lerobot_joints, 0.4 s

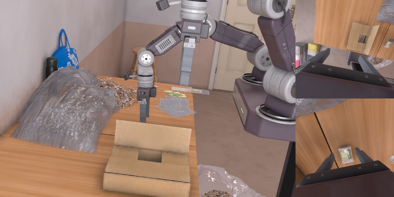R joints -11 62 70 2 52 13, 507 -94 63, -9 1 -100, -5 -100 0, 80. L joints 33 24 60 0 97 -33, 389 401 414, 0 0 -100, 0 -100 0, 110. Torso joints 598. Camera 427 1375 685, 5 -94 -34, -99 -9 10
{"right_j1.pos": -10.9, "right_j2.pos": 62.4, "right_j3.pos": 69.9, "right_j4.pos": 1.8, "right_j5.pos": 52.5, "right_j6.pos": 12.6, "right_grip.pos": 73, "left_j1.pos": 33.0, "left_j2.pos": 23.6, "left_j3.pos": 59.8, "left_j4.pos": 0.0, "left_j5.pos": 96.7, "left_j6.pos": -33.0, "left_grip.pos": 100, "t1.pos": 598.2}

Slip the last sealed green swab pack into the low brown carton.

{"right_j1.pos": -10.8, "right_j2.pos": 66.9, "right_j3.pos": 69.5, "right_j4.pos": 1.8, "right_j5.pos": 48.0, "right_j6.pos": 12.9, "right_grip.pos": 50, "left_j1.pos": 33.1, "left_j2.pos": 23.5, "left_j3.pos": 59.8, "left_j4.pos": 0.0, "left_j5.pos": 96.7, "left_j6.pos": -33.1, "left_grip.pos": 100, "t1.pos": 598.2}
